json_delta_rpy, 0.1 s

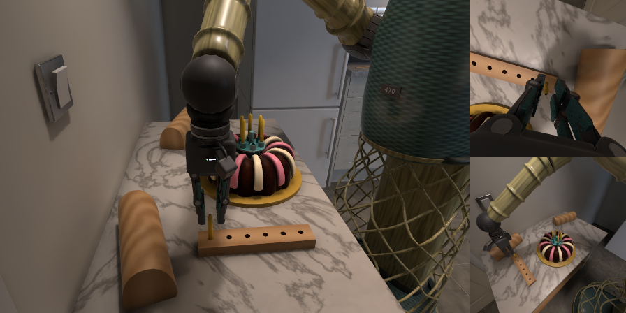R 817 105 113, 1 -1 -100, 92 -39 1, 22. Base. Camera 1012 528 462, -45 -77 -46, -87 49 2

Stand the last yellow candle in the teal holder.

{"arm": {"position": {"x": 0.0, "y": -0.1, "z": -3.4}}}
